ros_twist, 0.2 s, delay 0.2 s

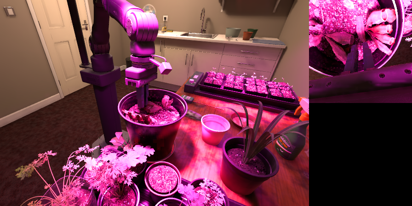R 607 -414 214, 3 -9 -100, -3 -100 9, 12. Camera 837 -780 476, -39 76 -52, 89 46 1

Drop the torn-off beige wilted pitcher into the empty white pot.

twist: {linear: {x: 0.060, y: 0.006, z: 0.017}, angular: {x: 0.00, y: 0.01, z: -0.05}}
gripper: {position: 0.030}
